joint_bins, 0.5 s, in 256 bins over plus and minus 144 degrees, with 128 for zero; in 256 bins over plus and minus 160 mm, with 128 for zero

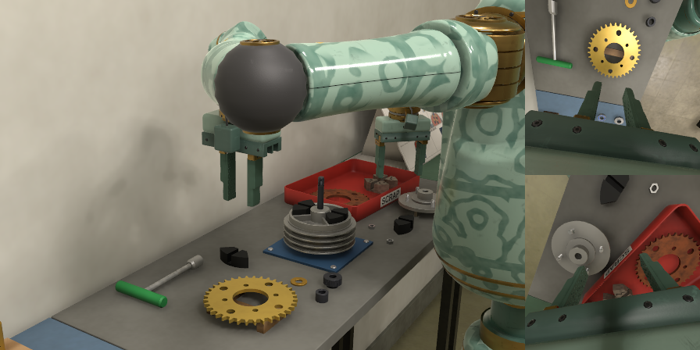R joints 42 61 -56 127 100 -112 -42, 344 -274 935, 1 0 -100, 69 72 0, 80. L joints 96 72 -94 128 122 -106 -1, 359 305 1051, 0 0 -100, -100 1 0, 34. Torso joints 391. Base. Camera -196 1081 1402, 53 -79 -32, -83 -56 0

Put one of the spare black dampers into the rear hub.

126 117 120 136 124 118 116 186 128 128 128 128 128 128 128 78 127 128 128 128
